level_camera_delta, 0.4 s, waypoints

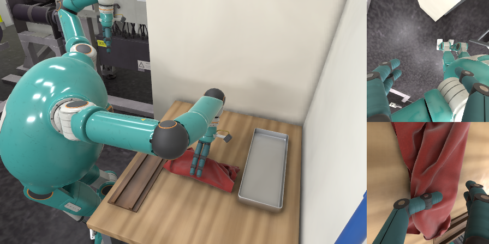R 72 694 675, -14 91 -38, -32 -41 -85, 46, tips 0 16 127, 12 80 144, -12 79 144. L -345 482 1231, -9 99 -3, 25 -1 -97, 106, tips 0 62 145, 12 -61 146, -12 -61 146. Base. Camera 1583, 1 60 80, 100 -1 0

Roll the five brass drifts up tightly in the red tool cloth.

R500501499500500500501t500498502i500500500m500499500 L500500500500500500501t500501500i500501500m500500500 B500500500
